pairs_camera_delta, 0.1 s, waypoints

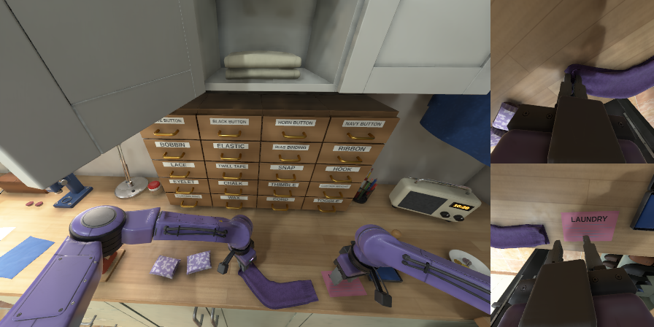R 309 366 525, -7 80 59, 98 -5 19, 41. L -5 377 609, 7 84 54, 68 36 -64, 8. Base. Head -2 37. Camera 1463, 0 -80 -60

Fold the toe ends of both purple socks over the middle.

R: position x=+0 y=+0 z=+1 rotation rx=-0.2 ry=+0.2 rz=-0.3 | L: position x=+6 y=+9 z=-4 rotation rx=-0.7 ry=+0.3 rz=-0.4 grip=+1 | base forward=+0 left=+0 turn_left=+0.0 | head pan=+0.0 tilt=-0.1
